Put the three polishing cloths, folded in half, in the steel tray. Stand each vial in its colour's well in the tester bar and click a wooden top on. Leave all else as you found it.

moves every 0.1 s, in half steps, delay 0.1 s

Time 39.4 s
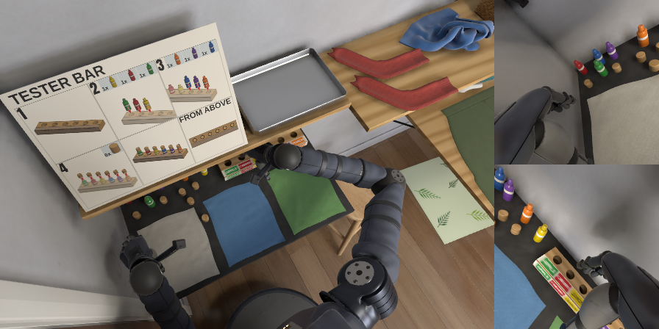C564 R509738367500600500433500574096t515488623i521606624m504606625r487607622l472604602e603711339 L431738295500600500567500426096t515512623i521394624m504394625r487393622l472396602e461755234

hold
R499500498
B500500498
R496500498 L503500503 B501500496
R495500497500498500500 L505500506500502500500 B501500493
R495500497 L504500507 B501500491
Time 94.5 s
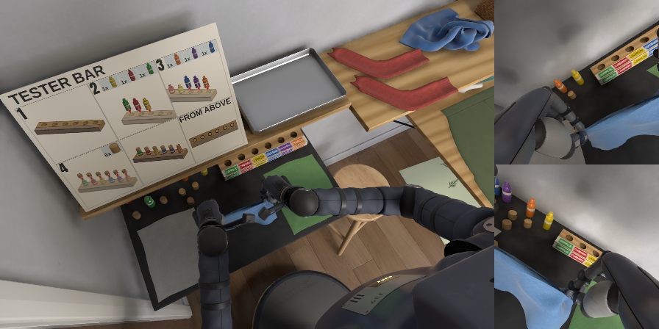C564 R518739338487599494458500591000t512548621i524547624m506561624r490543556l478542551e615706324 L481735322513599506542500409000t516463624i517448625m507455563r490457556l478458551e488715221

R508476506 L499486498
R505478506 L497488500
R505480506 L497488500
R504482505e500492513 L497492500
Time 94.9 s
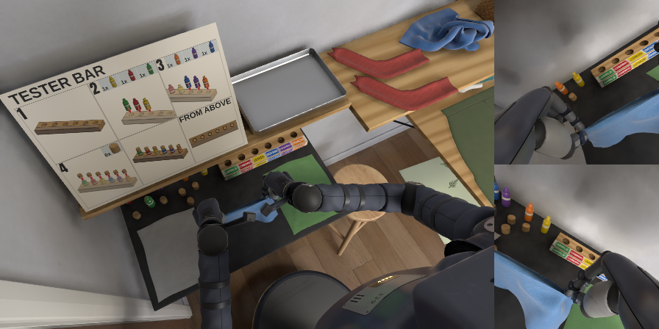C564 R519734339487599494458500591000t512548621i524547624m506561624r490543556l478542551e615705325 L481733322513599506542500409000t516463624i517448625m507455563r490457556l478458551e488715222

R504488505 L497494500
hold
R504498502
L496498498501498502500
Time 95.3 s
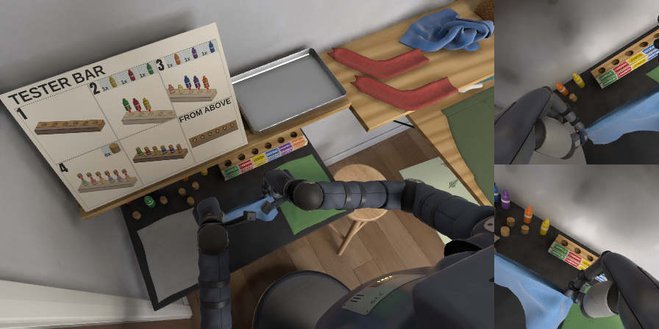C564 R519732339487599494458500591000t512548621i524547624m506561624r490543556l478542551e615704327 L481732322513599506542500409000t516463624i517448625m507455563r490457556l478458551e487715222

hold
L496500498
R503502503 L496500498498500501500
hold
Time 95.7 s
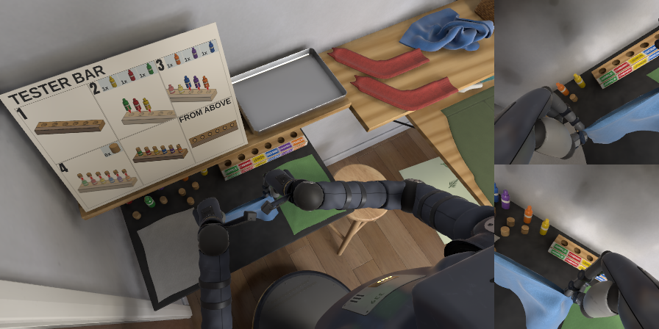C564 R519732339487599494458500591000t512548621i524547624m506561624r490543556l478542551e615704327 L482732322513599506542500409000t516463624i517448625m507455563r490457556l478458551e488715222

hold
hold
hold
hold
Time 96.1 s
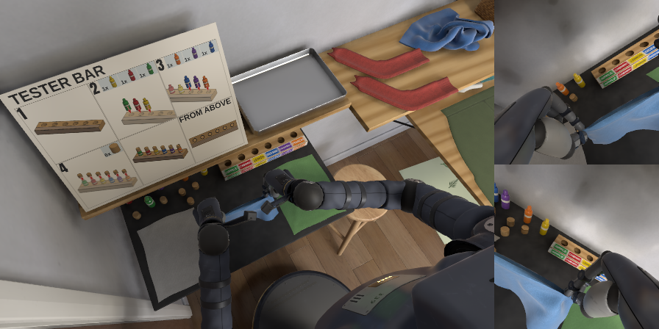C564 R519732339487599494458500591000t512548621i524547624m506561624r490543556l478542551e615704327 L482732322513599506542500409000t516463624i517448625m507455563r490457556l478458551e487715222

hold
hold
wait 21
R511488507503498500500 L505488503501498502500
R520474512504498502500 L515474508504498502500
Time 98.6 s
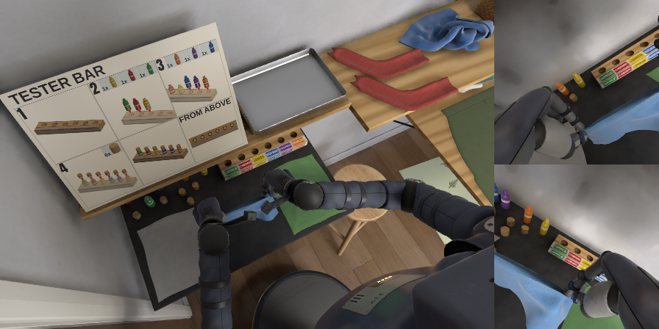C564 R520731340487599495457499590000t512548621i524547624m506561624r490543556l478542551e615704327 L482731322513599507543501410000t516462624i517448625m507455563r490457556l478458551e488715223

R528462518505498503500 L524462514504500502500
R534454521505498503500 L531454518505500503500i507535478
R535450523505498503500 L535450520507498502500
R535448523505498503500 L535448520507498502500
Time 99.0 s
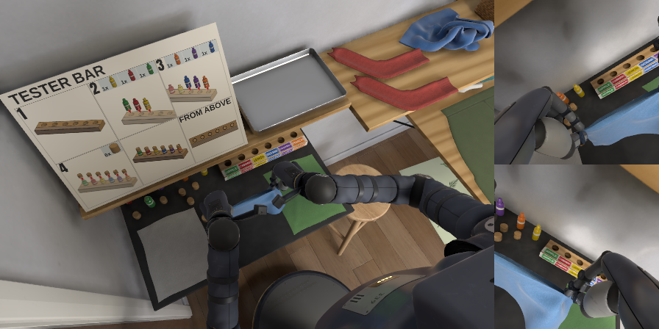C564 R525723343485599498456495590000t512548621i524547624m506561624r490543556l478542551e620702330 L488723326511599510543505410000t516463624i517448625m507455563r490457556l478458551e489715227

R536448522507500505500 L535448520508498504500
R536448522507500505500e535476520 L536446522508498504500
R538450523508500504500e534474521 L536446522508500504500e488490544
R536448524508500504500 L536448522508500504500e478486545
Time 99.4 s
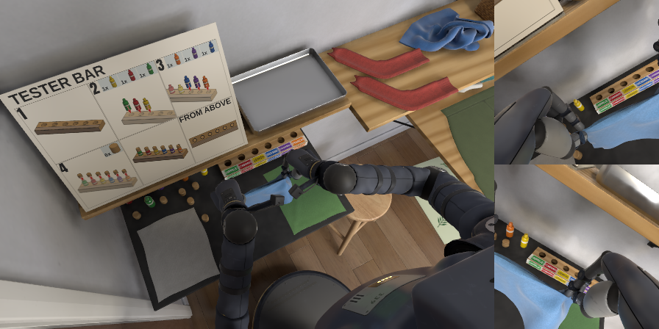C564 R534710349481598504457488589000t512548621i524547624m506561624r490543556l478542551e629697335 L497710331509598517544512411000t516463624i517448625m507455563r490457556l478458551e491715238

R535448523508500504500 L534448521508500504500e483484548
R535448523508500504500 L534446521508500504500e480480551
R536448522507500505500 L536448522508500504500t504463481e478476552
R536448522507500505500 L536448522508500504500e472470554
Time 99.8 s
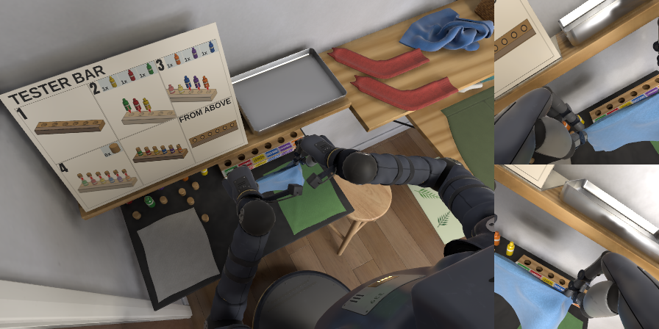C564 R541700353478597509457482588000t512548621i524547624m506561624r490543556l478542551e634693337 L504700335506597523544518412000t516462624i517448625m507455563r490457556l478458551e488712247

R536448522508500504500 L535446520507500505500e466462559
R535448523508500504500 L534448521507500505500t504463480e475462560
R535448523508500504500 L534448521508500504500e479460559
R536448522508498504500 L534446521508500504500e475452560
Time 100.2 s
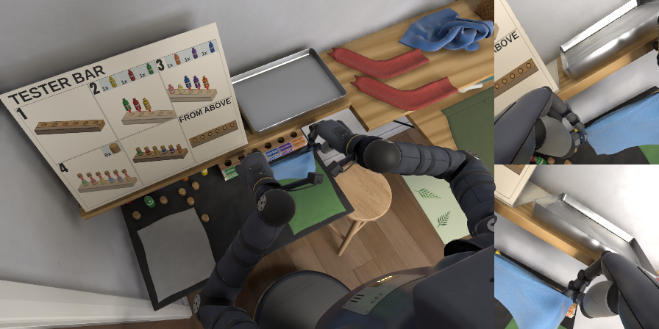C564 R548688358475596515458475587000t512548621i524547624m506561624r490543556l478542551e641687340 L512688340503596529543524413000t516462624i517447625m507455563r490457556l478458551e483705259

R534448521508498504500 L531446521508500504500e472442560
R529446520508500504500 L529444520508500504500e474438559
R525442518508500504500 L524442516508502504500e474432556
R521440516507500505500 L518440516508500504500e476428552
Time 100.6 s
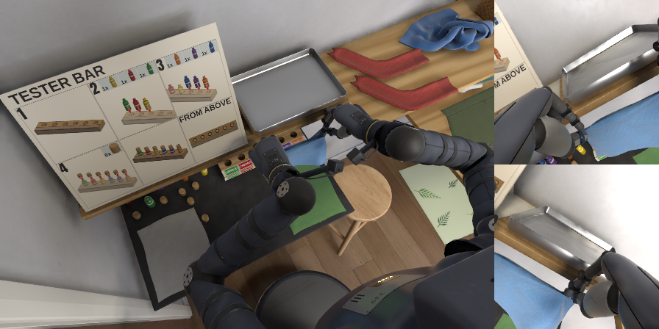C564 R555676363473594521458469585000t512548621i524547624m506561624r490543556l478542551e648680342 L519676345500594535542531415000t516462624i517447625m507455563r490457556l478458551e477693273

R517440514507500505500 L514438514507500505500e476422549
R514438514508500504500 L514436514507500505500e476418543
R514436514508500504500 L513436513508500504500e480416538
R514436514508500504500 L513436513507500502500e481414534
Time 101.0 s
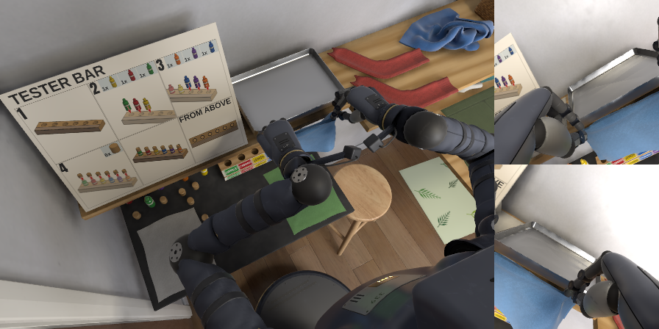C564 R559661367469591527459462583000t512548621i524547624m506561624r490543556l478542551e650672345 L523661349497591541541539417000t516462624i517447625m507455563r490457556l478458551e471671285

R513438515507500502500 L512436514507500502500e482412528
R511438517507500505500 L512436514508500504500e485410523
R510440518507500505500 L508440516507500505500e484412516
R508446522508500504500 L505444522507500505500e486416509
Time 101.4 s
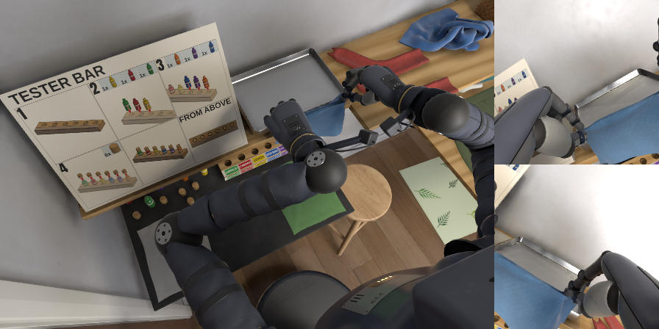C564 R562647371467589532460456581000t512549621i524547624m506561624r490543556l478542551e650666348 L525647353495589546540544419000t516462624i517447625m507455563r490457556l478458551e468652291

R499454530 L496454529e490430503
R491464539 L490464537503500500500e486438496
R481474549 L482474547i507536477e486452493
R477482556 L474480553499500498500e495472497
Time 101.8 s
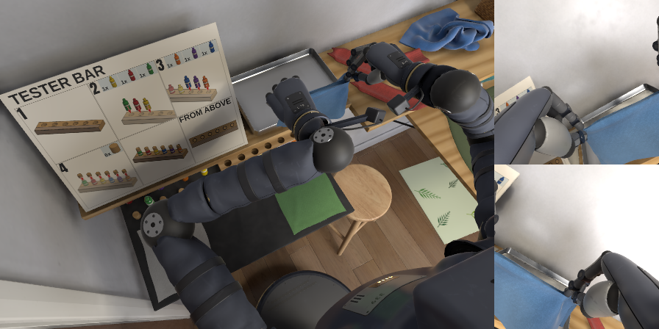C564 R561639377466588534461454580000t512549621i524547624m506561624r490543556l478542551e647663351 L525639360494587548539547421000t516462624i517447625m507455563r490457556l478458551e467641291

R474490559497500500500 L472488557496500498500e500490503
R472496560496500498500 L472494560e503498503
R472500563 L469500560499500498500e504500505
R470502561497500500500 L468502561497500497500e505500506
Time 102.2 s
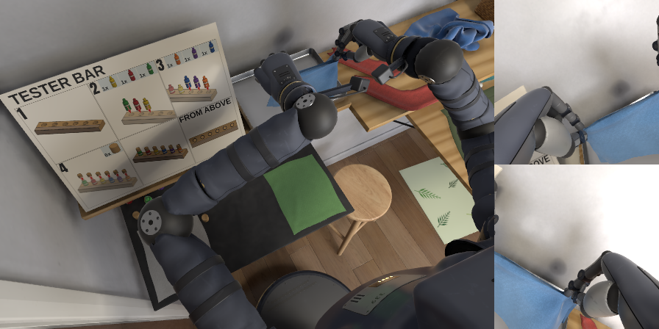C564 R555637392467589532460456581000t512549621i524547624m506561624r490543556l478542551e639661354 L518637374495589546540544419000t516462624i517447625m507455563r490457556l478458551e467637291

R469504560496500498500 L466502559496500498500e509500508
R468506561496500498500 L466504559496500498500
R469504563497500500500 L468506561497500497500
R470506561497500497500 L469504560497500497500
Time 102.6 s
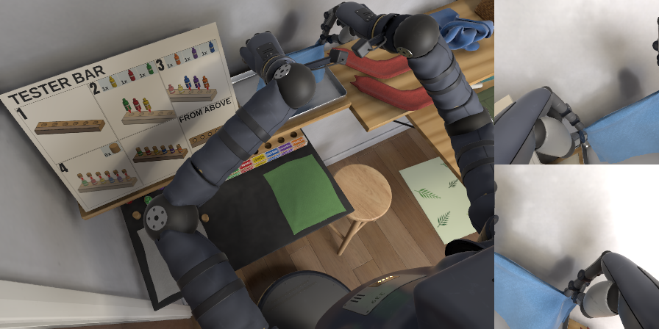C564 R548638405468590528459460582000t512549621i524547624m506561624r490543556l478542551e631659357 L512638387497590542540540418000t516462624i517447625m507455563r490457556l478458551e470637294

R472506557497502497500 L470504554497500500500
R474504550497502500500e478496505 L472504547497500500500e516488510
R480504538e474494506 L478502536
R486502527500500500500 L485500526
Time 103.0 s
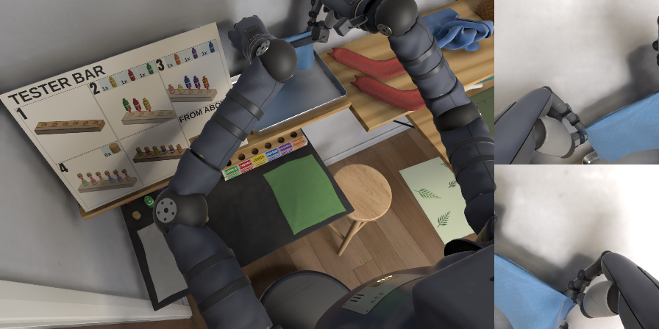C564 R543639416469591526459462583000t512549621i524547624m506561624r490543556l478542551e624657359 L506639398498592540540537417000t516462624i517447625m507455563r490457556l478458551e474635296

R493500514 L490500513
hold
hold
R500502500
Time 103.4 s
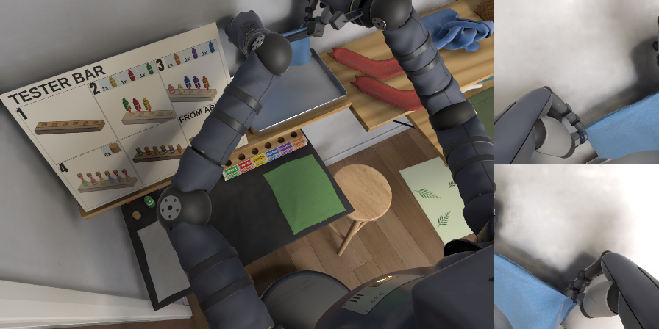C564 R542639417469591526459462583000t512549621i524547624m506561624r490543556l478542551e623656359 L505639400498591540540538417000t516462624i517447625m507455563r490457556l478458551e475635297

hold
hold
hold
hold
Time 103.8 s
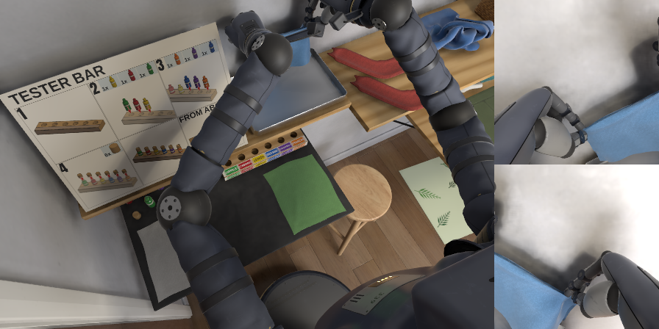C564 R542639418469591526459462583000t512549621i524547624m506561624r490543556l478542551e623656359 L505639400498591541540538417000t516462624i517447625m507455563r490457556l478458551e475635297

hold
hold
hold
hold
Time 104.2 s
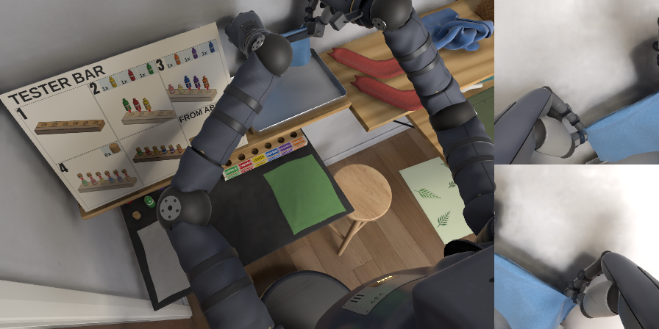C564 R542639418469591527459462583000t512549621i524547624m506561624r490543556l478542551e623656359 L505639400498591541540538417000t516462624i517447625m507455563r490457556l478458551e475635297

hold
hold
hold
hold
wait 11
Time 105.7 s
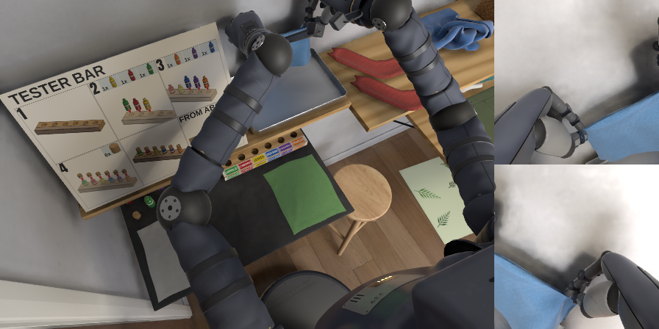C564 R542639418469591527459462583000t512549621i524547624m506561624r490543556l478542551e623656359 L505639400498591541540538417000t516462624i517447625m507455563r490457556l478458551e475635297

hold
hold
hold
hold
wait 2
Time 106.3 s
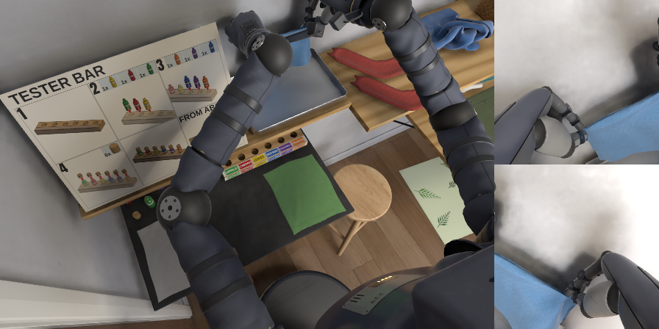C564 R542639418469591527459462583000t512549621i524547624m506561624r490543556l478542551e623656359 L505639400498591541540538417000t516462624i517447625m507455563r490457556l478458551e475635297

hold
hold
hold
hold
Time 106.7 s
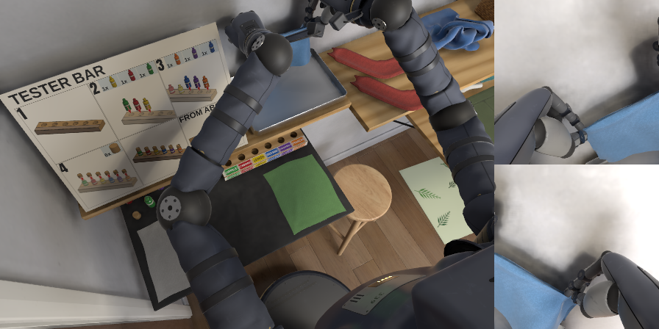C564 R542639418469591527459462583000t512549621i524547624m506561624r490543556l478542551e623656359 L505639400498591541540538417000t516462624i517447625m507455563r490457556l478458551e475635297

hold
hold
R498506501 L497506500
R497512503 L496512501
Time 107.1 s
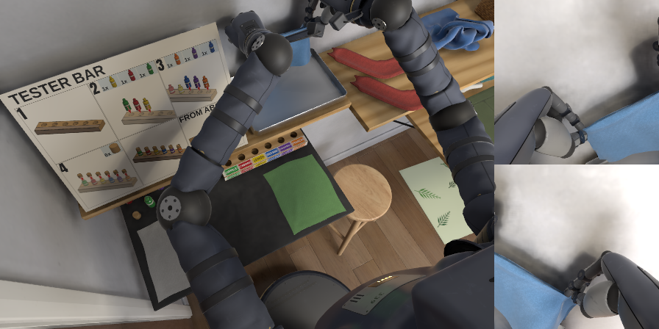C564 R542639418469591527459462583000t512549621i524547624m506561624r490543556l478542551e623656359 L505639400498591541540538417000t516462624i517447625m507455563r490457556l478458551e475635297

R498520504502500499500 L497518503
R498524504503500500500 L495522504501500502500
R498526504 L495524504
R497526505501500502500 L497524503503498500500
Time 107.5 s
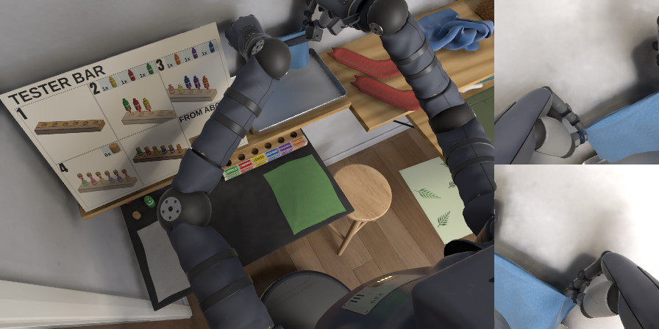C564 R542643418469591528459461583000t512549621i524547624m506561624r490543556l478542551e624659358 L505643401497591541540539417000t516462624i517447625m507455563r490457556l478458551e474638296

R498526504503500500500 L497524503
R498526501 L496524501501500502500
R500526500 L497524500
R500524497501500502500 L499524496501500502500
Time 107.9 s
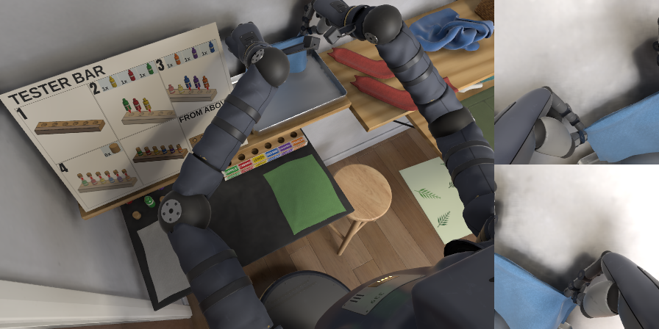C564 R541648419469590529460460582000t512549621i524547624m506561624r490543556l478542551e625662357 L505647401497591542540540418000t516462624i517447625m507455563r490457556l478458551e474640296

R503522495 L501522492
R505522491 L502520490
R507520489 L504522489
R507522489 L505522488e492510494
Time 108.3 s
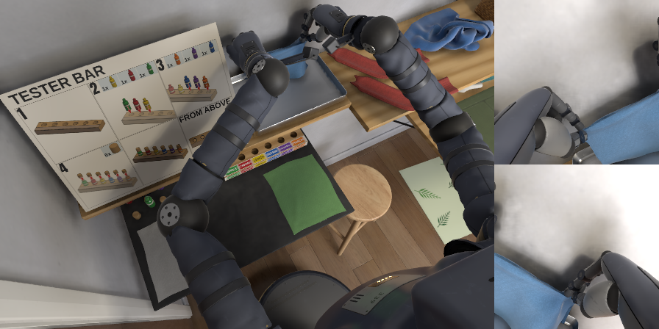C564 R542652418468590529460459582000t512549621i524547624m506561624r490543556l478542551e627665356 L505652400496590543540541418000t516462624i517447625m507455563r490457556l478458551e473644295

R505520488499500498500 L505520488e492508494
R507518486 L504518486e492510494
R507518486 L503518485499500498500e492510494
R508518485 L506516485
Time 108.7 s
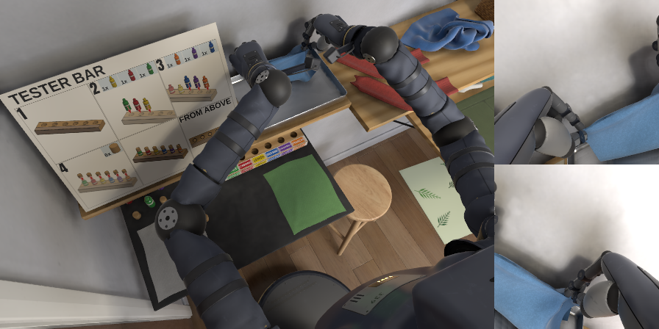C564 R543657415469590529460460582000t512549621i524547624m506561624r490543556l478542551e630668354 L507657397496590543540541418000t516462624i517447625m507455563r490457556l478458551e471646294

R508518485497500500500 L507516484
R508518485 L507518484497500500500
R508516485 L506518485
R508516485 L506516485
